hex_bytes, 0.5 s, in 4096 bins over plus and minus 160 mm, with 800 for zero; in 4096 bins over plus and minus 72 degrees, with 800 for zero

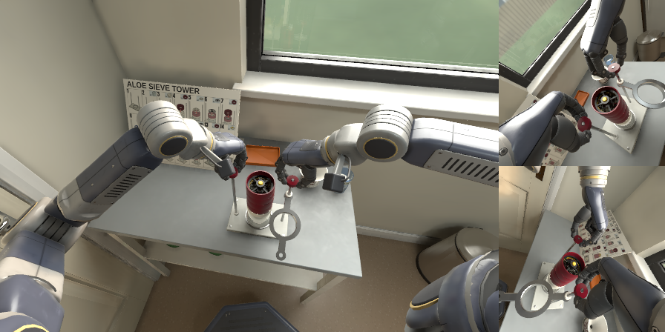R 104 441 300, 0 100 -1, -81 0 59, 20, tips 13 30 123, 24 63 124, 7 67 125, -10 40 62, -21 39 56. L -45 440 330, 0 100 0, -66 0 -75, 20, tips 15 -29 124, 22 -66 125, 6 -64 124, -10 -40 64, -21 -39 57. Base. Head -5 52. Camera 684, 0 78 62, 100 0 0

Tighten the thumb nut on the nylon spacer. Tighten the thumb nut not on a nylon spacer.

80A8107FD8077FFB1EF4880B72A8C380E89284780287D84C8038097CF7F780E7E47F77FB80D807804B1BF2A7BE8C58BC81C7928398027A18478028027CB7F97FE7DB800800800800800
